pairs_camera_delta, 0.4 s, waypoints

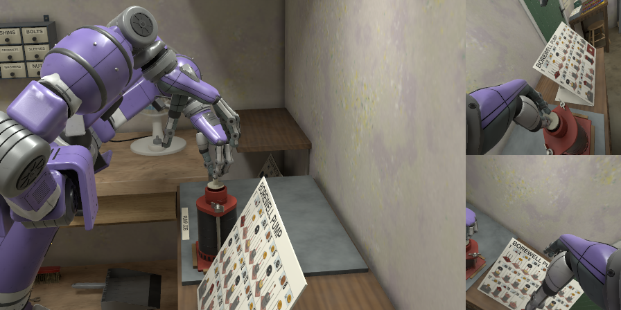R -59 -28 1037, 3 94 33, 99 -6 9, 96, tips 15 -12 123, 21 106 124, 4 106 125, -13 107 122. L -41 38 1338, 4 94 33, -76 -19 62, 2, tips 15 -37 124, 25 -55 125, 6 -54 125, -10 -43 56. Base. Camera 707, -3 -94 -33

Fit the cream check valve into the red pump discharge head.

R: position x=+0 y=+0 z=+0 | L: position x=+0 y=+10 z=+5 rotation rx=+0.0 ry=+0.0 rz=+0.0 grip=-2 thumb thumb_x=+1 thumb_y=-10 thumb_z=-4 index index_x=-2 index_y=+6 index_z=-2 middle middle_x=+0 middle_y=+4 middle_z=-2 ring ring_x=+0 ring_y=+0 ring_z=+0 | base forward=+0 left=+0 turn_left=+0.0
